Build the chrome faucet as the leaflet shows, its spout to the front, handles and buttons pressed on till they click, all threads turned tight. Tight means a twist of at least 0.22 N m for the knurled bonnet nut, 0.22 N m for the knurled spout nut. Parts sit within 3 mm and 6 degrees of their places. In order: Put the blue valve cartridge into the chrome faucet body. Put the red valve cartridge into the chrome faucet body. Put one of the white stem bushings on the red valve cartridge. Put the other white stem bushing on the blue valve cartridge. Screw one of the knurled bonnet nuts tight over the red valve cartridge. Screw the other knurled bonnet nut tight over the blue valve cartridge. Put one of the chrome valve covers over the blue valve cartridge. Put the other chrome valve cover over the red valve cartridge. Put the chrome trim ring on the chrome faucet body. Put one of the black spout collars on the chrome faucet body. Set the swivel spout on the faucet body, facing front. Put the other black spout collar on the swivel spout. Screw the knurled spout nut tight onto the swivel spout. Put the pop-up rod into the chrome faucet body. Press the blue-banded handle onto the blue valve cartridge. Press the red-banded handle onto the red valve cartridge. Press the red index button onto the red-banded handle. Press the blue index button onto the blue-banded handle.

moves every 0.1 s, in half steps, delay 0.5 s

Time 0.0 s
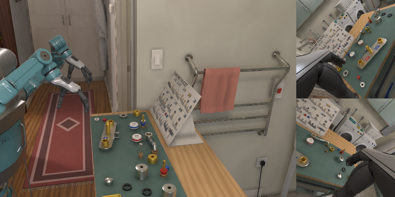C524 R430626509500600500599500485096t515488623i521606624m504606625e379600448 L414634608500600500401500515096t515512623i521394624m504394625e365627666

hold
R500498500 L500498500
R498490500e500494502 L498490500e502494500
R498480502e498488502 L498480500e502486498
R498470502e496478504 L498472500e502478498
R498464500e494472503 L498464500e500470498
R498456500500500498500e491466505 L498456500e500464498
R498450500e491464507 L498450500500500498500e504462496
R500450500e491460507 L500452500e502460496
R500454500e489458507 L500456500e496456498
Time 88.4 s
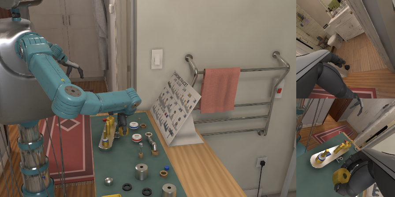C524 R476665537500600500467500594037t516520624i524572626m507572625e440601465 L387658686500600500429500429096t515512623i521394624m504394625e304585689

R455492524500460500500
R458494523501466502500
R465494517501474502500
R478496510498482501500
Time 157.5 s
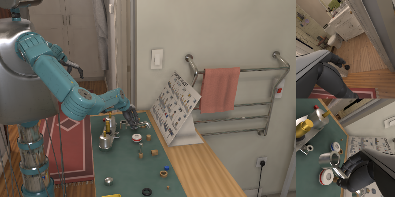C524 R489671559536593494517500598013t516532624i524560626m507561625e446604473 L387658686500600500429500429096t515512623i521394624m504394625e303585689

R477490508500462500500
R475490507500462500500
R475492507500460500500
R475492508500460500500
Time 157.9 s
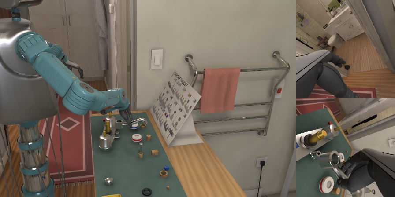C524 R484669560536593504489500599013t516532624i524560626m507561625e448598472 L387658686500600500429500429096t515512623i521394624m504394625e303585689

R475490508500460500500
R477490508500462500500
R477492508502462499500
R477492508502460499500
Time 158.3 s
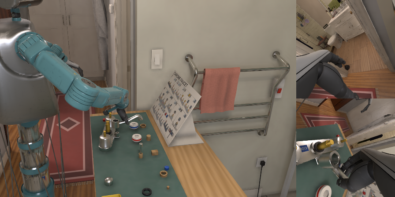C524 R479668562534593514463500593013t516532624i524560626m507561625e450596472 L387658686500600500429500429096t515512623i521394624m504394625e304585689

R477492506499460498500
R477492506499462498500
R477492508500462500500
R477492508500462500500
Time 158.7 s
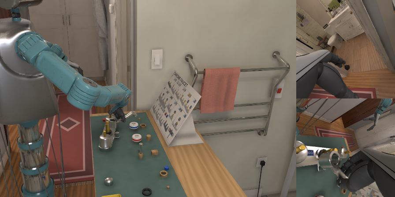C524 R474666564529593523438499579013t516532624i524560626m507561625e451597474 L387658686500600500429500429096t515512623i521394624m504394625e303585689

R479492507500462500500e515506525
R477494508500462500500e515506525
R477494508500462500500e513508528
R478492510502460499500
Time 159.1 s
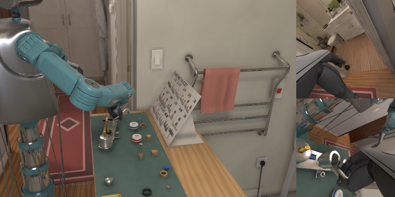C524 R469665566522593531419500558013t516532624i524560626m507561625e453599478 L387658686500600500429500429096t515512623i521394624m504394625e303585689

R477494508500460500500
R477494508500462500500
R478494510500462500500
R480494509500462500500
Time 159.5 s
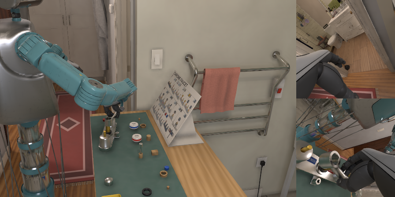C524 R464664568513592536406500534013t516532624i524560626m507561625e455601483 L387658686500600500429500429096t515512623i521394624m504394625e303585689

R480494509500462500500
R478494510500462500500
R477496508500462500500
R478496510500462500500
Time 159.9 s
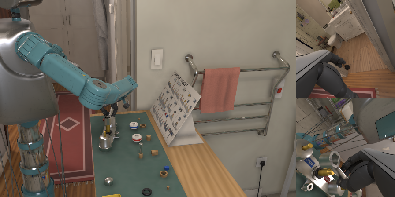C524 R459662570502592539400500506013t516532624i524560626m507561625e458603489 L387658686500600500429500429096t515512623i521394624m504394625e303585689

R478494510500462500500
R478494510500462500500
R478496510501462502500e511498541
R478496510501462502500
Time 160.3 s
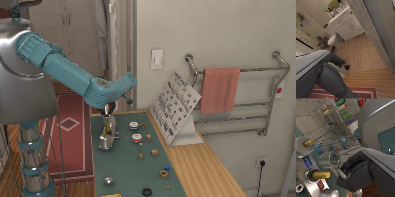C524 R454662572491592538402500478013t516532624i524560626m507561625e460605497 L387658686500600500429500429096t515512623i521394624m504394625e303585689

R478494512500462500500
R478496512500464500500
R482498509500470500500
R487496505502478499500
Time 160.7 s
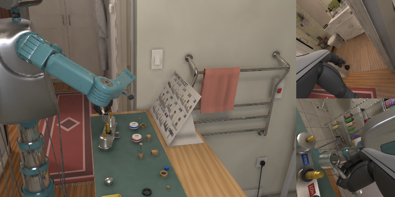C524 R449661573480592534412499452013t516532624i524560626m507561625e462606505 L387658686500600500429500429096t515512623i521394624m504394625e304585689

R492498502500488500500
R496498501500494500500
hold
hold
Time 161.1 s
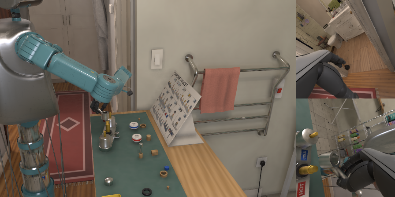C524 R444660575472592528427499431013t516532624i524560626m507561625e463607514 L387658686500600500429500429096t515512623i521394624m504394625e303585689

hold
R515508509501502504500
R524516514500500508500
R520518513
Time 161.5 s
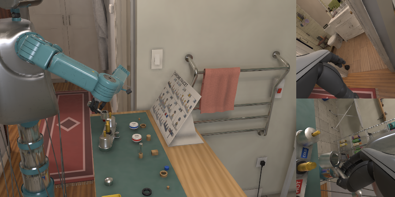C524 R443660576471592527432499427013t516532624i524560626m507561625e463607515 L387658686500600500429500429096t515512623i521394624m504394625e303585689

R508516506
R500516500
R499518498
R500518500
R502516499
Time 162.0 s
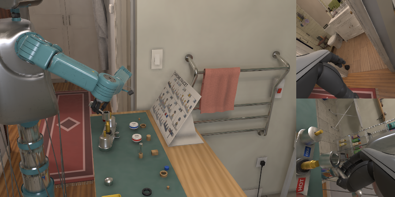C524 R446662578467591527432497427013t516532624i524560626m507561625e462608519 L387658686500600500429500429096t515512623i521394624m504394625e303585689

R500510500
R500502500
hold
hold
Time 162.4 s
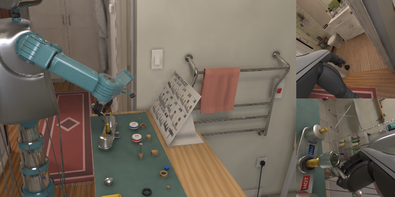C524 R446666578467591527432497427013t516532624i524560626m507561625e461609520 L387658686500600500429500429096t515512623i521394624m504394625e303585689

R500506500
R500512500
R500516500
R500512500
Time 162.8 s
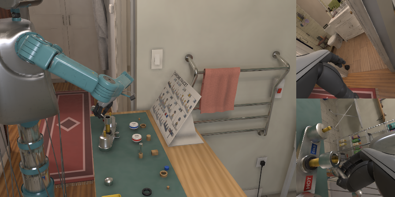C524 R446668578467591527432497427013t516532624i524560626m507561625e461610520 L387658686500600500429500429096t515512623i521394624m504394625e303585689

R500506500
R500502500
hold
hold
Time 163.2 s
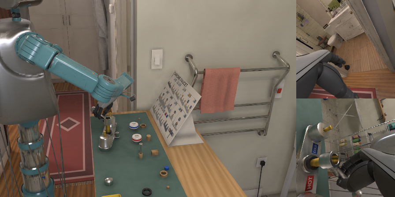C524 R447670578467591527432497427013t516532624i524560626m507561625e461610520 L387658686500600500429500429096t515512623i521394624m504394625e303585689

hold
hold
hold
R499520498
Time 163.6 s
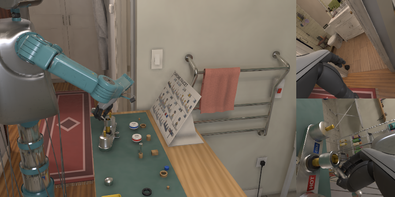C524 R446671578467591527432497427013t516532624i524560626m507561625e460611521 L387658686500600500429500429096t515512623i521394624m504394625e303585689

R499540498
R500544500
R501532502
R500518500
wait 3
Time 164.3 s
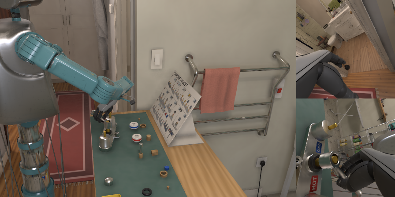C524 R446677578467591527432497427013t516532624i524560626m507561625e459613522 L387658686500600500429500429096t515512623i521394624m504394625e303585689

Rt501515495i498491497m499492497
Rt500504499i499497499m500498499
Rt500499500i500501500m500501500
Rt500499500i500502500m500502500
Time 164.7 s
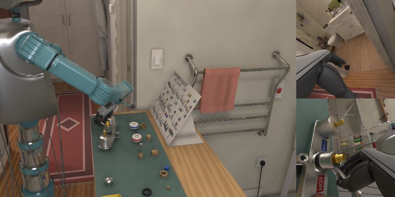C524 R446680578467591527432497427013t516532624i524560626m507561625e458614523 L387658686500600500429500429096t515512623i521394624m504394625e303585689

Rt500499500i500502500m500502500
R500498500t500498500i500502500m500502500
Rt500494500i500507500m500506500
R500496500m500506500
R500474500t499496500
